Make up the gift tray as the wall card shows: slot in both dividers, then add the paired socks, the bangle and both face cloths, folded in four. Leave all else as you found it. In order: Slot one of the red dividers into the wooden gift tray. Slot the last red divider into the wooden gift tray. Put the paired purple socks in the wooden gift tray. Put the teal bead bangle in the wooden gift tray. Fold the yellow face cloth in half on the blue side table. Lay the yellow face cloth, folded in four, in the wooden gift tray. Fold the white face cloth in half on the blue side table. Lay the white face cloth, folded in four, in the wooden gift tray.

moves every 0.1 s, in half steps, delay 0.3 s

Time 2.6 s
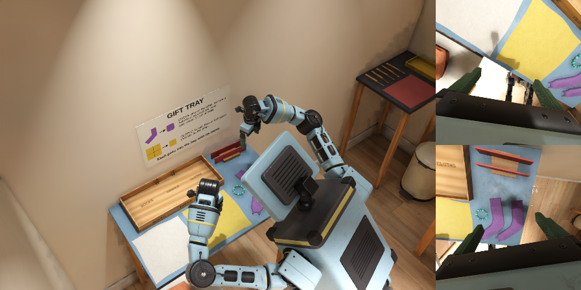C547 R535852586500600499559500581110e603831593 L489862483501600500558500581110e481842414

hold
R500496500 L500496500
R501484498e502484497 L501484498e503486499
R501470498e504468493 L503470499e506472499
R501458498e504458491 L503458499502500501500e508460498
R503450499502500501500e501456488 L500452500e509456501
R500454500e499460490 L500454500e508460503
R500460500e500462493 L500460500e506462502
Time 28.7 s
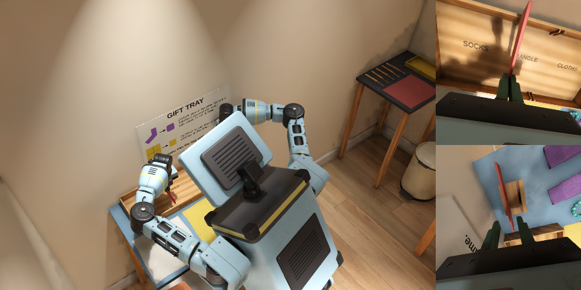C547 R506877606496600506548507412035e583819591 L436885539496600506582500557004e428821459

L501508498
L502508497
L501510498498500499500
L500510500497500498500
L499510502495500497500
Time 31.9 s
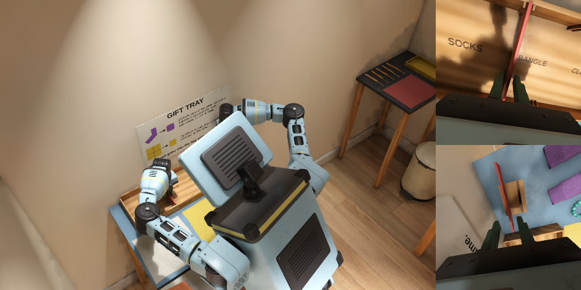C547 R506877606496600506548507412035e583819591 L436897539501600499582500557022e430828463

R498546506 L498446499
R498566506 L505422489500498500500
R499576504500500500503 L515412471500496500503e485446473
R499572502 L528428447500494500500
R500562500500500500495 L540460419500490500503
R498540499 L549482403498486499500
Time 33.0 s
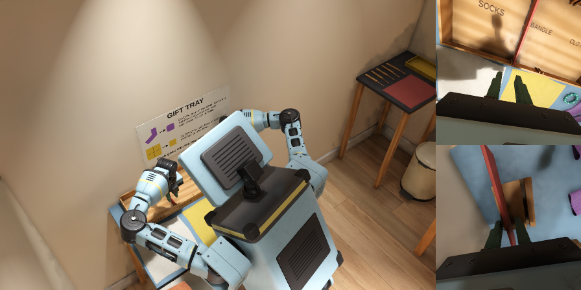C547 R505898607497600506548507412020e581828591 L446876518501600500576500565027e421814444

L547492409498488499500
L542492420498488499500
L528496447
L512498479498498499504
L502500497
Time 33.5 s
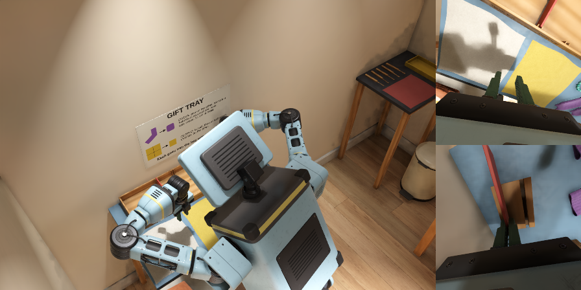C547 R505898607496600506548507412004e581827591 L459873492500600500567500574031e417810427

hold
L500502500500500500497
hold
L500500500
hold
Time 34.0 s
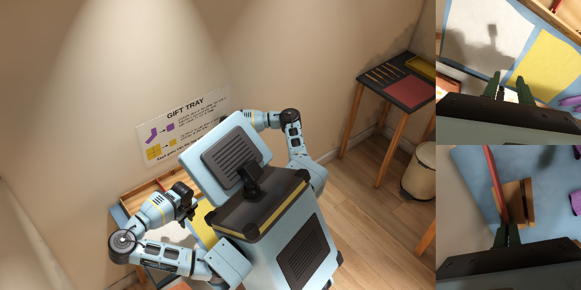C547 R505898607496600506548507412004e581827591 L463872485501600500565500576035e416810423

hold
R500476500
R501452498
R498430492
R497422479498498499500
R490426462498486499500
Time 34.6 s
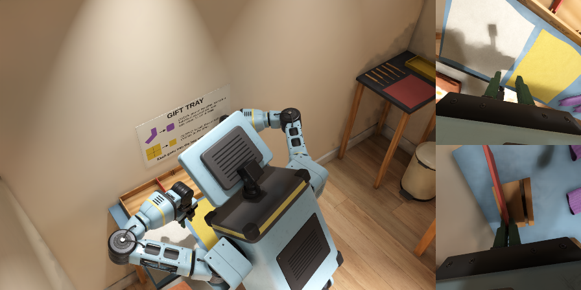C547 R505895607496600507548508412004e582827591 L463872485500600500565500576032e416810423

R481440449499472497500
R471462435498456496500
R464482428496444495500e462484499
R461492428496438495500e455486496
R460494430496438495500
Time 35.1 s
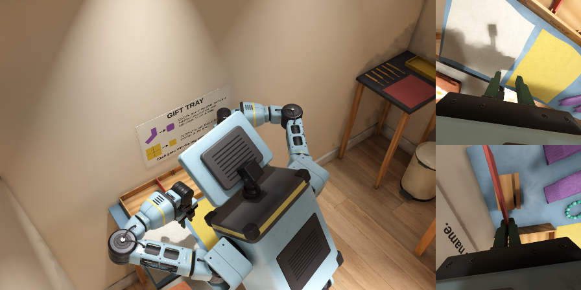C547 R502877598496600505560507420004e581820591 L463872485500600500565500576032e416810423

R458496433496438495500
R454500435496438495500
R444504436497438498500
R434510434500438500500
R424514434502440501500e414504474
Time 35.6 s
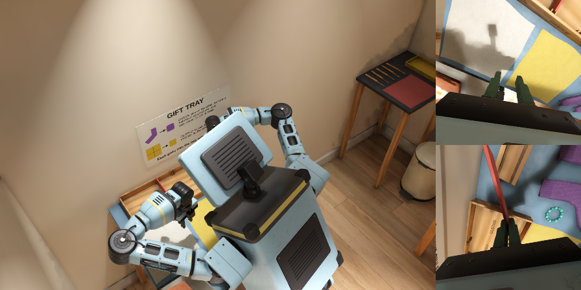C547 R491875579499600501594501466004e569818590 L463872485500600500565500576032e416810423

R417516437500442500500e410502466
R416518441500442500500
R417518444499440502500
R426516453501446503500
R439514461502456501500
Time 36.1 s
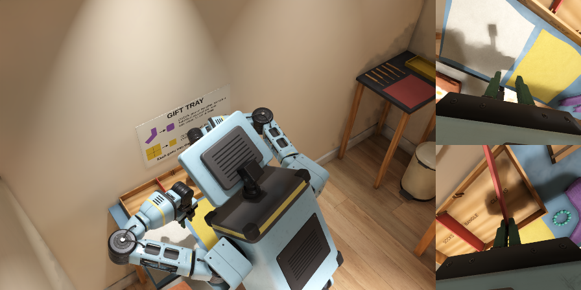C547 R472878562501600500598499521004e548819584 L463872485500600500565500576032e416810423

R466508479500476500500
R488502492
hold
hold
hold
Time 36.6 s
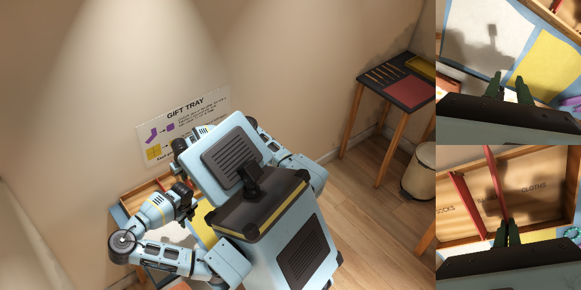C547 R456881552501600500583500556004e530822574 L463872485500600500565500576032e416810423

hold
R497506501508500506500
R496512499514500507500
R497516498513500506500
R499516497
hold
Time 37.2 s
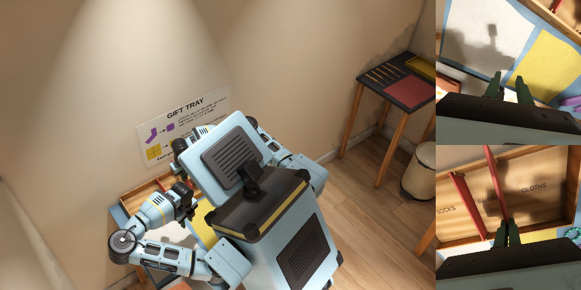C547 R456882552499600502583500555004e530822574 L463872485500600500565500576032e416810423

R500504500
hold
hold
hold
hold
